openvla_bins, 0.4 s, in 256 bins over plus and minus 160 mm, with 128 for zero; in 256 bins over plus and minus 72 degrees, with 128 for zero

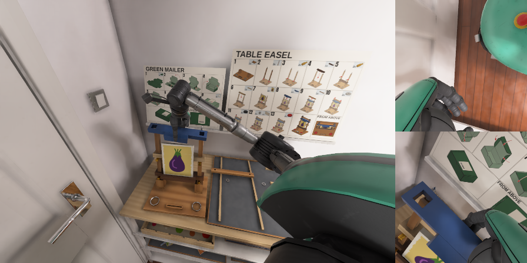R -93 14 571, -8 90 43, -6 -43 90, 50, tips 15 13 124, 24 83 125, 6 74 124, -10 43 56, -22 42 51. L -301 980 254, 26 95 -16, 51 -28 -81, 25, tips 15 -27 124, 21 -67 126, 4 -66 125, -12 -68 122, -27 -70 109. Base. Head -36 31. Camera 1451, 1 -85 -53

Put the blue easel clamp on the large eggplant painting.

128 127 125 128 128 128 94 128 128 128 128 128 128 128 128 128 128 128 128 128 128 128 128 128 128 128 128 128 67 128 128 128 128 128 128 128 128 128 128 128 128 128 128 128 128 128 128 128 128
